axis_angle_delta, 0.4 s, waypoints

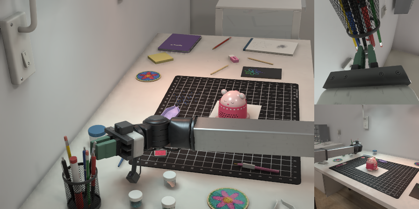R 1074 -339 135, 85 51 14, -52 85 4, 11. Camera 1061 590 721, -13 -88 -46, -99 16 -4

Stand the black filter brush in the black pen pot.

position: 0.4 0.3 -1.5; rotation: -0.59 0.69 0.42 0.1; gripper: 0.6
